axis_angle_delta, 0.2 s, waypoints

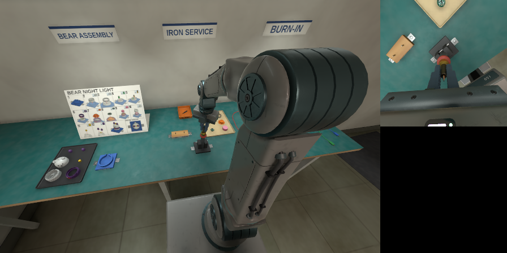R 434 0 166, 0 0 -100, -60 -80 0, 11. Camera 4 138 642, 69 -10 -72, -15 -99 0

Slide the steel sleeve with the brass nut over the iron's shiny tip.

position: 0.0 0.0 -0.3; rotation: -0.59 0.06 -0.81 0.1; gripper: 0.0
